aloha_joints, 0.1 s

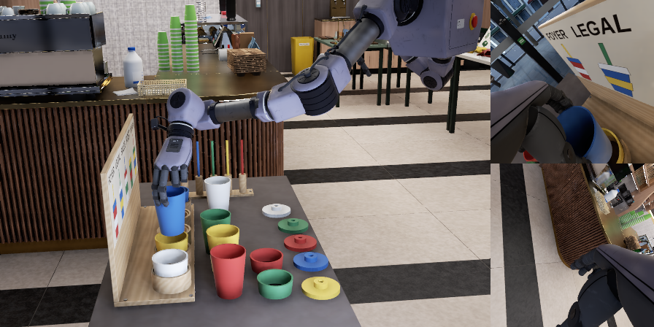R joints 15 32 132 -164 115 -171, 420 -300 335, -12 -29 -95, 99 -8 -10, 96, tips 15 -12 123, 26 105 124, 5 106 125, -16 106 122, -40 102 103. L joints -2 57 73 23 -87 105, 309 764 193, 0 0 -100, 43 -90 0, 71, tips 14 -4 124, 24 -89 125, 5 -90 125, -12 -42 56, -28 -40 51. Torso joints 594. Base. Camera -672 1618 670, 62 -72 -30, -76 -65 -2
[-0.039, 0.998, 1.269, 0.398, -1.522, 1.841, 0.74, 0.014, -0.004, 0.124, 0.024, -0.089, 0.125, 0.005, -0.090, 0.125, -0.012, -0.042, 0.056, -0.028, -0.040, 0.051, 0.266, 0.555, 2.304, -2.862, 2.013, -2.978, 1.00, 0.015, -0.012, 0.123, 0.026, 0.105, 0.124, 0.005, 0.106, 0.125, -0.016, 0.106, 0.122, -0.040, 0.102, 0.103, 0.594, 0.000, 0.000, 0.000]

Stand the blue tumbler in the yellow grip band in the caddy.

[-0.031, 0.986, 1.258, 0.382, -1.516, 1.835, 0.59, 0.016, -0.015, 0.125, 0.023, -0.082, 0.126, 0.005, -0.085, 0.125, -0.012, -0.043, 0.056, -0.027, -0.040, 0.051, 0.267, 0.556, 2.303, -2.861, 2.013, -2.978, 1.00, 0.015, -0.012, 0.123, 0.026, 0.105, 0.124, 0.005, 0.106, 0.125, -0.016, 0.106, 0.122, -0.040, 0.102, 0.103, 0.594, 0.000, 0.000, 0.000]
